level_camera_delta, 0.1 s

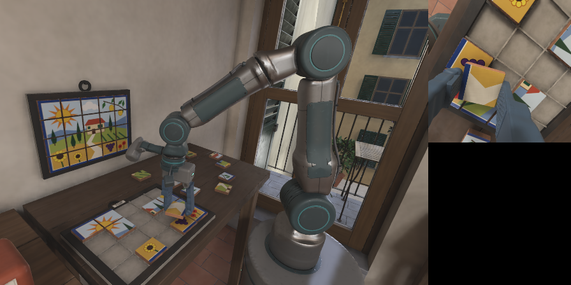R -93 416 547, -5 100 2, -97 -5 24, 54. Base. Camera 1332, 4 35 94, 99 -10 0

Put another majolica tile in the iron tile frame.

R494502455499519500494 B500500500
